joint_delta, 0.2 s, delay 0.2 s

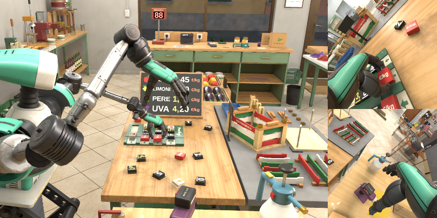R joints 123 35 -66 83 -101 107 -136, 516 -154 462, 0 0 -100, 100 0 0, 96, tips 15 -12 123, 21 106 124, 4 106 125, -13 107 122, -28 104 102. L joints 70 98 -81 104 71 -30 17, 477 507 43, 12 9 -99, -99 1 -12, 39, tips 16 -21 124, 24 -75 125, 6 -75 125, -10 -43 56, -22 -42 51. Torso joints 249. Base. Camera 524 -1048 775, -1 94 -35, 100 2 2

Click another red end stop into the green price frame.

L495498500471541514451485t502479495i499511498m500510497r500500500l500500500 B500500500
